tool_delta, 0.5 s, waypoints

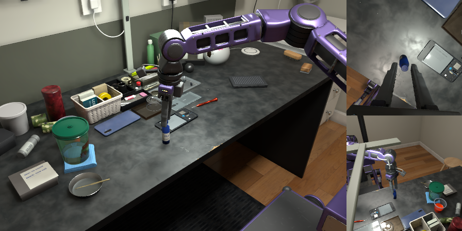R -22 523 785, -8 99 6, 26 -4 96, 28. Camera 614, 0 54 84, 100 0 0

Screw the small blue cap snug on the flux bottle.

R500501500505490487500
